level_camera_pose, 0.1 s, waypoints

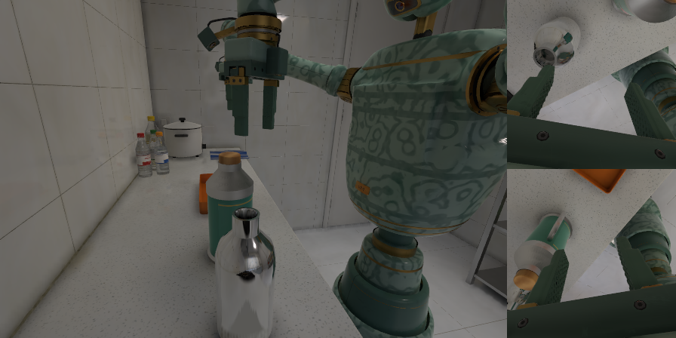R -50 43 762, 3 99 -13, 54 9 84, 54. L 5 52 399, 0 100 0, 52 0 86, 78. Base. Camera 412, 1 31 95, 100 -2 0
R487511440503599487554509584054 L501513350500600500552500586078 B500500500

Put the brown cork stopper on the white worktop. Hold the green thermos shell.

R486516438505598479585507553054 L500515354500600500582500558078 B500500499
